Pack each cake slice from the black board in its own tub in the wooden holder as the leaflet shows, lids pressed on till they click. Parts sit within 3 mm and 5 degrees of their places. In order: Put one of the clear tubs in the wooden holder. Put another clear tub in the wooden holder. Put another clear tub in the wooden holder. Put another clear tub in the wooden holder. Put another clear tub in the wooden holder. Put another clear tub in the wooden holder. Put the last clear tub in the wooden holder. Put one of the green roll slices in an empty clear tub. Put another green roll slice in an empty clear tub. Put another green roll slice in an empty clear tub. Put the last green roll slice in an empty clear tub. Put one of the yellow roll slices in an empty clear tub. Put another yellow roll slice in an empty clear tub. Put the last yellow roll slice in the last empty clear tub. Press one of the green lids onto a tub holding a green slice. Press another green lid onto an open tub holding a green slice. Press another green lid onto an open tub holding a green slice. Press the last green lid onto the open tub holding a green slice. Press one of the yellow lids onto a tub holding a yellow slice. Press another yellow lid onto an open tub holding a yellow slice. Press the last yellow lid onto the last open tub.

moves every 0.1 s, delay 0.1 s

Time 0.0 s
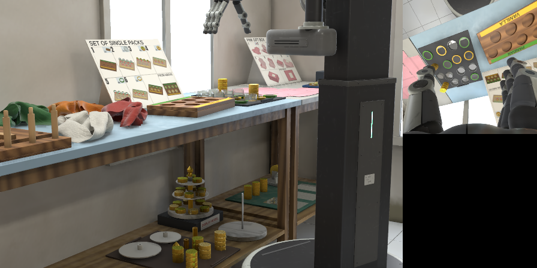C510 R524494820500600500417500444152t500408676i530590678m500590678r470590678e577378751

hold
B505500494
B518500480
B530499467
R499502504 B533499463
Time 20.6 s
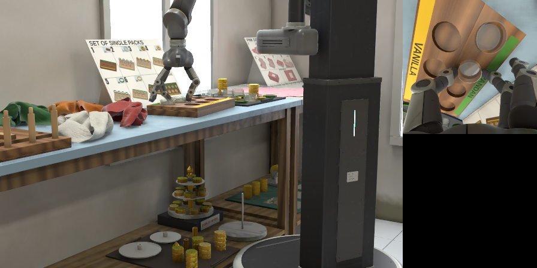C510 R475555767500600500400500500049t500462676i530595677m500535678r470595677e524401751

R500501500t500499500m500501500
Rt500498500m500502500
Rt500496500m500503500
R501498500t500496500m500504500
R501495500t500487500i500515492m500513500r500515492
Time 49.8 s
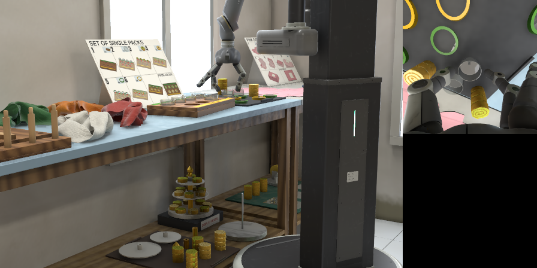C510 R525558881500600500401500511063t500455676i530625657m500542678r470625657e550421813

R500503500t500505500m500495500e495502499
Rt500505500m500495500e496501499
Rt500506500m500495500
Rt500506500m500495500
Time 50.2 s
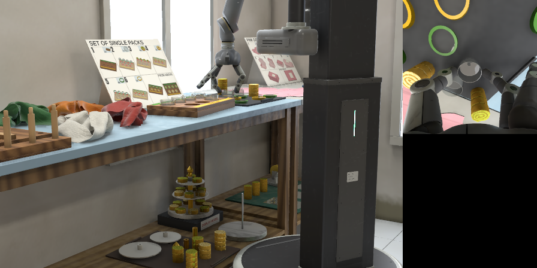C510 R525559881500600500401500511052t500461676i530625657m500537678r470625657e549422813

R500499499t500502500m500499500
R500495499t500504499i500498501m500493499r500498501
R500488499t500507498i500494505m500487497r500494505
R499479495500497500500t500510497i500493506m500483495r500493506
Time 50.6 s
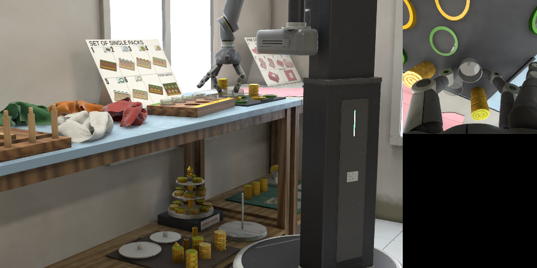C510 R525557881500600500401500511050t500462676i530622659m500536678r470622659e550420812

R496474487500494500500i500492506m500484496r500492506
R493475473500488500500t500511497i500492506m500484496r500492506
R490480460500481499500i500492506r500492506
R488487452500478499500t500511498i500492505r500492505
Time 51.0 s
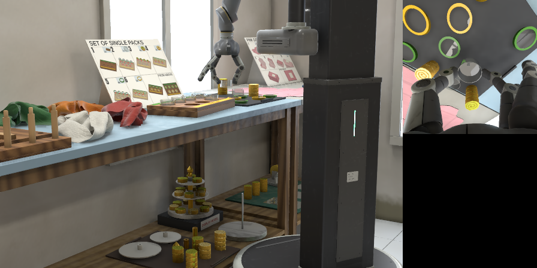C510 R523546869500600500400500492048t500463676i530613666m500535678r470613666e552408804

R487493450499477500500i500492505r500492505
R488497450499477500500i500492505r500492505
R488499450500477499500i500492505r500492505
R487500449500477499500i500492504r500492504
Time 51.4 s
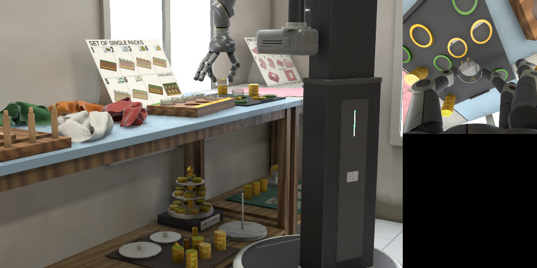C510 R517544847500600501410500457049t500463676i530603673m500535678r470603673e553399794

R487500449499477500500
R488500450499477500500
R488500450499477500500i500496501r500496501
R486500449499476500500
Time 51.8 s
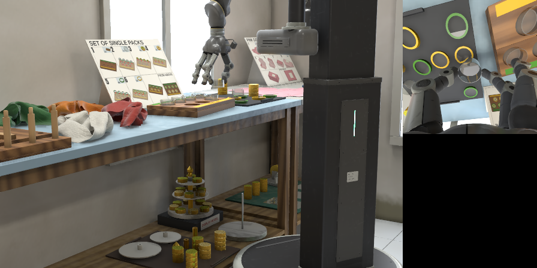C510 R511544824500600500431500428049t500463676i530596675m500535678r470596675e552394786

R487500449500476500500
R488500449500477500500e493492479
R487500449499477500500e492494479
R487500449499477499500e493495481
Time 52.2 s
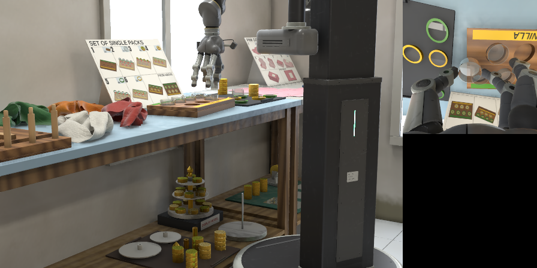C510 R505544801500600500462500407049t500463676i530594676m500535678r470594676e550390776

R488500450499477500500
R488500451499477500500
R488500452500478500500
R489502458500481500500
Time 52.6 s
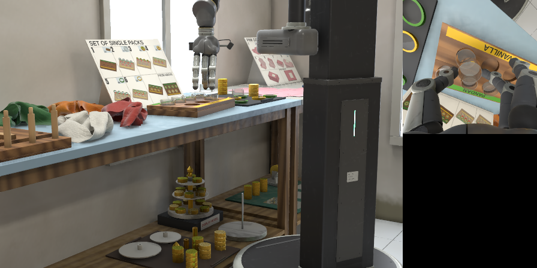C510 R501544782500600500493500400049t500463676i530594676m500535678r470594676e547389770

R492505467499485500500
R495508479499491500500
R497509490499496500500
R499505496
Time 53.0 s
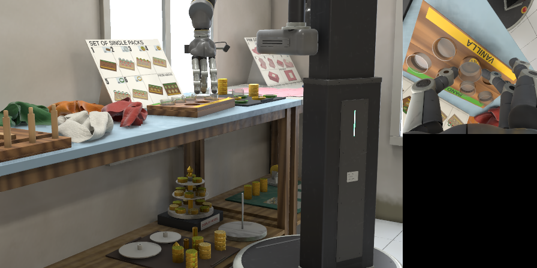C510 R497548768501600500513500401049t500463676i530594676m500535678r470594676e542390766

R500501499500499501500
hold
hold
R500500501
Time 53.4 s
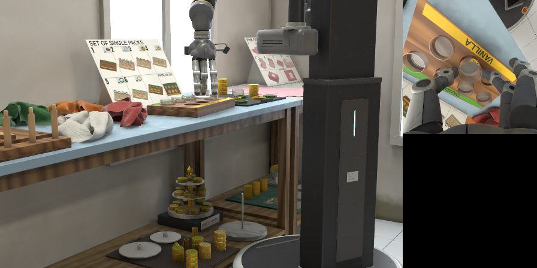C510 R497548768500600500514500401049t500463676i530594676m500535678r470594676e542390765

hold
hold
hold
R500505500
R499511501
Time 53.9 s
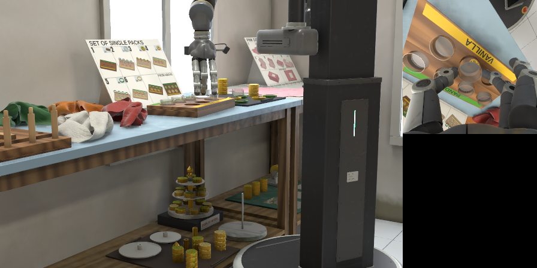C510 R497548768500600500514500401049t500463676i530594676m500535678r470594676e541391766

R499513501
R499512500
R500509500
R500506500
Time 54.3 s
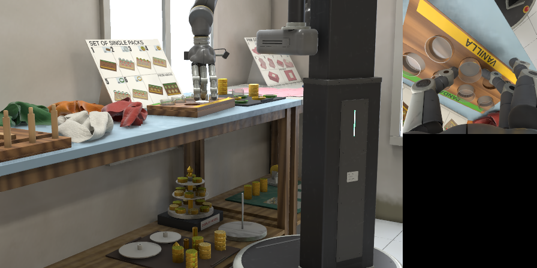C510 R497554768500600500514500401049t500463676i530594676m500535678r470594676e537394767

R500503500
hold
hold
R500501500t500508498m500488497
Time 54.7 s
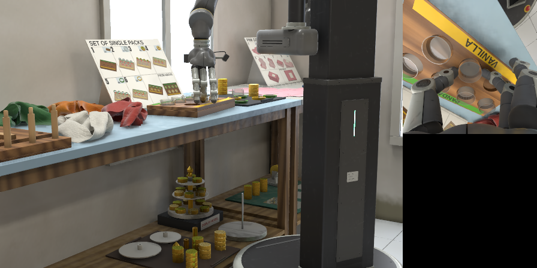C510 R497555769500600500514500401049t500463676i530594676m500535678r470594676e536395767

Rt500503499m500496499
Rt500499500m500501500
Rt500498500m500502500
R501498500t500497500m500503500
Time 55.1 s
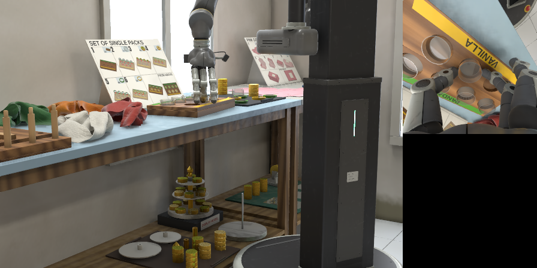C510 R497555769500600500514500401052t500461676i530594676m500537678r470594676e536395767

R500496500t500496500m500504500
R500492500t500488500i500513493m500511500r500513493
R500488500t500488500i500517491m500512500r500517491
R501484500t500490500i500522488r500522488
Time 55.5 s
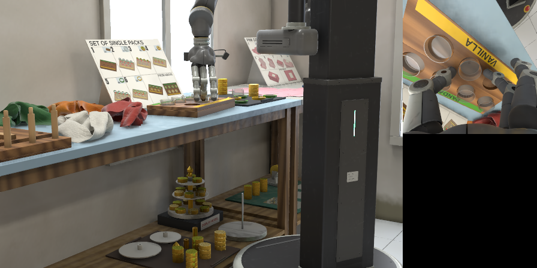C510 R497552769500600500514500401070t500452676i530604671m500546678r470604671e539393766

R501481502i500514491r500514491
R503480510i500512491r500512491
R506481519500501499500
R511487533i500504497r500504497
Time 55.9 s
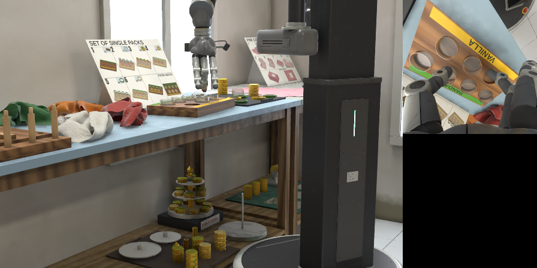C510 R498543773500600500513500401079t500448676i530618663m500550678r470618663e547388767

R514494544500502500500i500503497r500503497
R516498549i500505496r500505496
R517500550500502500500i500505495r500505495e512503519
R517500549e510504519
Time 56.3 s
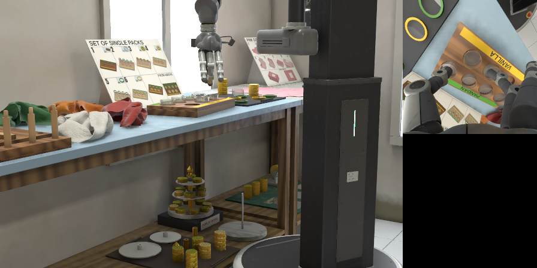C510 R505541794500600500511500401079t500448676i530623659m500550678r470623659e554388776

R516500549500502500500i500502498r500502498
R517500551
R517500551501502500500
R517500550
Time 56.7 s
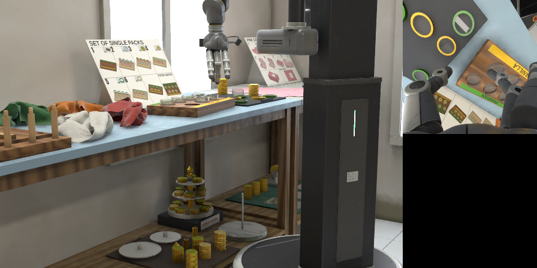C510 R513541816500600499508499400079t500447676i530625657m500550678r470625656e560391786

R517500549501502500500
R517500550
R517500550500502499500
R516500550
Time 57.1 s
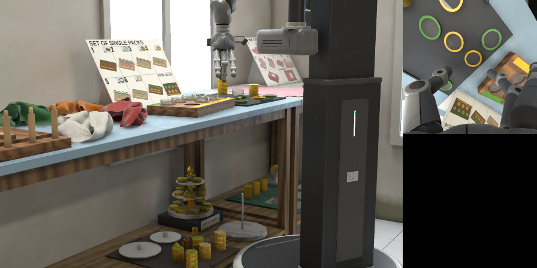C510 R520541839500600499506499400079t500447676i530625657m500550678r470625657e565395796

R516500550501502500500
R517500550
R517500549501502500500
R516500549e506517519
